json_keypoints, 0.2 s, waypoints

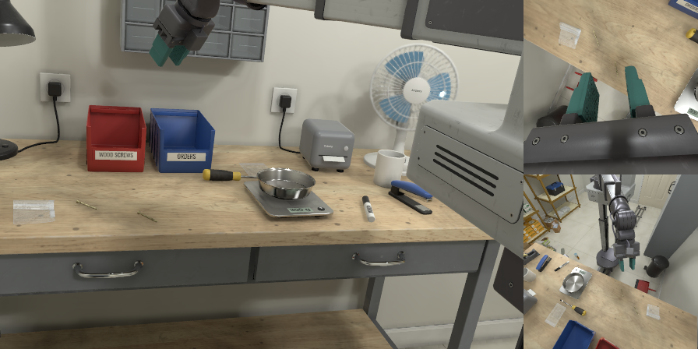R 646 455 357, 46 36 -81, 62 -79 0, 34. Base. Camera -409 556 498, 90 -28 -33, -25 -96 11
{"arm": {"points": [590.7, 412.2, 454.7, 628.9, 476.4, 356.9, 662.4, 433.6, 357.0]}, "base": [0.0, 0.0, 0.000]}

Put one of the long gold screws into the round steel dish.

{"arm": {"points": [595.1, 427.3, 455.9, 633.6, 495.2, 360.7, 668.5, 453.5, 360.7]}, "base": [-0.6, 0.0, 0.000]}
